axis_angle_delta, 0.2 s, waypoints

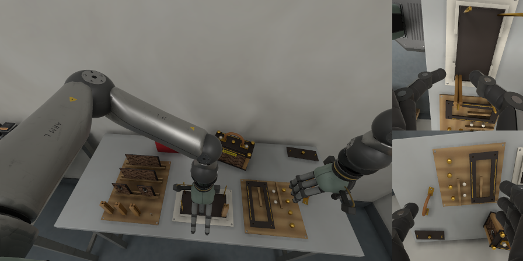R 393 -346 269, 1 1 -100, 0 100 1, 108, tips 0 -64 145, 23 62 147, 0 62 147, -23 62 147. L 378 6 156, -2 1 -100, 100 0 -2, 31, tips 0 25 145, 23 -100 132, 0 -23 146, -23 -100 132. Base. Camera 134 5 827, 66 6 -75, 9 -100 0

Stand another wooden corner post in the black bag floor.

right position: 0.0 -0.1 0.0; rotation: -0.89 -0.34 -0.31 0.1; gripper: 10.8; thumb: 0.0 0.0 0.0; index: 0.0 0.0 0.0; middle: 0.0 0.0 0.0; ring: 0.0 0.0 0.0
left position: -0.5 5.5 -0.1; rotation: -0.45 -0.89 0.11 0.4; gripper: 3.1; thumb: 0.0 0.1 0.0; index: 0.0 -0.3 -0.3; middle: 0.0 0.0 0.0; ring: 0.0 -0.3 -0.3
base: 0.0 0.0 0.0
